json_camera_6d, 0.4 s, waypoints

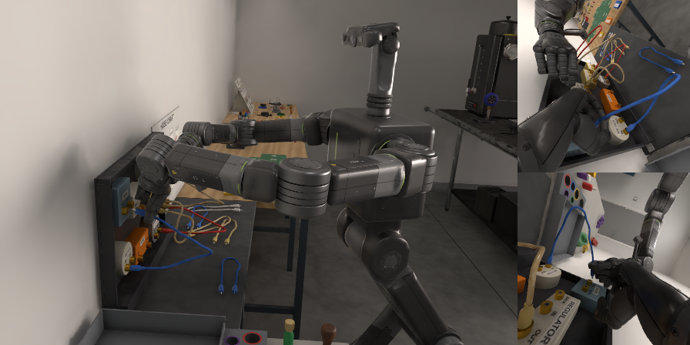R -267 21 1177, -80 47 -38, 54 27 -80, 9, tips 17 30 107, 18 65 108, 6 43 75, -10 40 67, -21 39 60. L -259 115 1102, -38 88 28, -4 29 -96, 0, tips 18 -38 106, 19 -54 108, 7 -45 63, -10 -43 56, -22 -41 51. Base. Camera 1513, 4 -95 -29
{"right": {"position": [-0.267, 0.021, 1.177], "rotation": [0.269, 0.843, 0.465, 0.539, 0.269, -0.798], "gripper": 0.009, "thumb": [0.017, 0.030, 0.107], "index": [0.018, 0.065, 0.108], "middle": [0.006, 0.043, 0.075], "ring": [-0.010, 0.040, 0.067], "little": [-0.021, 0.039, 0.060]}, "left": {"position": [-0.259, 0.115, 1.102], "rotation": [0.923, 0.377, 0.077, -0.038, 0.288, -0.957], "gripper": 0.000, "thumb": [0.018, -0.038, 0.106], "index": [0.019, -0.054, 0.108], "middle": [0.007, -0.045, 0.063], "ring": [-0.010, -0.043, 0.056], "little": [-0.022, -0.041, 0.051]}, "base": [0.000, 0.000, 0.000]}

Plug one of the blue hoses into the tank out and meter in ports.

{"right": {"position": [-0.267, 0.022, 1.176], "rotation": [0.269, 0.843, 0.466, 0.540, 0.268, -0.798], "gripper": 0.009, "thumb": [0.018, 0.029, 0.107], "index": [0.018, 0.065, 0.108], "middle": [0.006, 0.043, 0.075], "ring": [-0.010, 0.040, 0.067], "little": [-0.021, 0.039, 0.060]}, "left": {"position": [-0.263, 0.119, 1.103], "rotation": [0.926, 0.370, 0.077, -0.038, 0.293, -0.955], "gripper": 0.000, "thumb": [0.019, -0.046, 0.102], "index": [0.021, -0.047, 0.104], "middle": [0.007, -0.045, 0.063], "ring": [-0.011, -0.044, 0.055], "little": [-0.021, -0.041, 0.051]}, "base": [0.000, 0.000, 0.000]}
